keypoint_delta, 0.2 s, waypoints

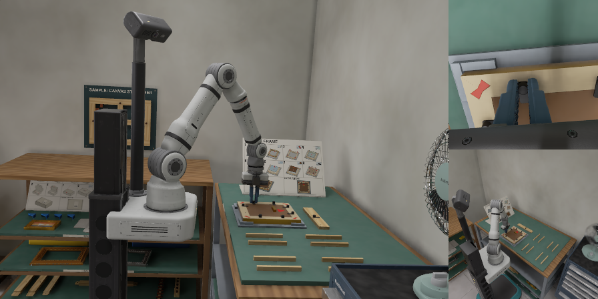R 156 508 1794, 0 100 0, 100 0 7, 10. Base. Camera 567, 1 16 99, 100 -5 0

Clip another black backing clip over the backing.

R500501499487501499513500501 B501500500
